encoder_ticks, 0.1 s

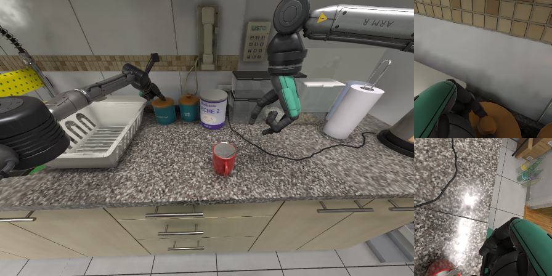R joints 130 45 -104 102 -64 104 -11, 448 -153 1101, 14 46 -88, -38 -79 -48, 18, tips 15 24 124, 15 70 125, 7 44 74, -10 40 66, -21 39 59. L joints 100 20 -94 37 70 -46 84, 814 208 1030, 41 -44 -80, -71 -70 3, 11, tips 14 -29 124, 16 -64 125, 7 -45 62, -10 -43 56, -22 -42 51. Torso joints 246. Camera 143 -2 1310, 78 -2 -63, -3 -100 0
3523,2558,870,3205,1324,3234,1919,18,15,24,124,15,70,125,7,44,74,-10,40,66,-21,39,59,3182,2279,982,2469,2848,1527,3007,11,14,-29,124,16,-64,125,7,-45,62,-10,-43,56,-22,-42,51,246

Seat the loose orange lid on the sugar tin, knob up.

3522,2556,869,3203,1324,3234,1918,18,15,24,124,15,70,125,7,43,74,-10,40,66,-21,39,59,3179,2273,980,2461,2847,1530,3006,15,14,-26,124,15,-67,125,7,-45,63,-10,-43,56,-21,-41,51,246
